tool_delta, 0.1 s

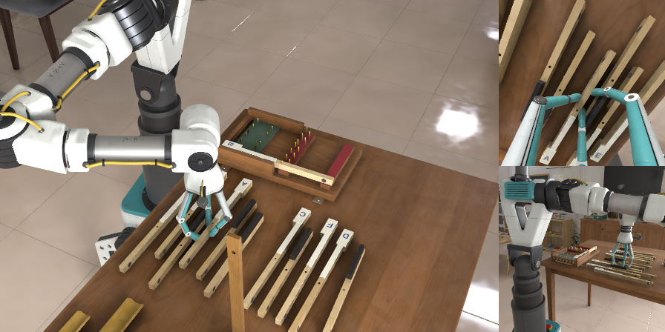R -109 1008 936, 0 100 0, -88 0 48, 28, tips 0 -7 199, 24 13 199, -23 14 200. Base. Camera 1764, -1 66 75, 100 2 0

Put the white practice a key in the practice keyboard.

R500500500500500500485t500509497i499493499m501494499 B500500500
